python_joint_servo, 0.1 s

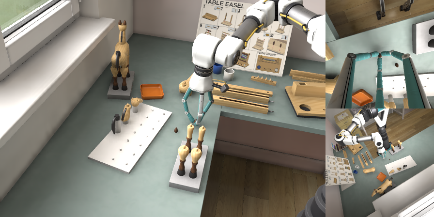R joints 97 65 -103 136 79 -80 26, 455 -240 766, 0 1 -100, 70 71 1, 9, tips 0 -10 199, 9 6 199, -11 6 199. Torso joints 248. Base. Camera 366 727 1535, 17 -78 -60, -97 -25 5
arm.servo_j([1.686, 1.140, -1.806, 2.377, 1.376, -1.400, 0.461])
arm.gripper.move(0.009)
arm.move_thumb(0.000, -0.010, 0.199)
arm.move_index(0.009, 0.006, 0.199)
arm.move_middle(-0.011, 0.006, 0.199)
torso.move(0.248)
base.move(0.000, 0.000, 0.000)

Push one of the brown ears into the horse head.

arm.servo_j([1.744, 1.072, -1.768, 2.230, 1.476, -1.415, 0.340])
arm.gripper.move(0.000)
arm.move_thumb(0.000, -0.008, 0.198)
arm.move_index(0.006, 0.004, 0.198)
arm.move_middle(-0.008, 0.004, 0.198)
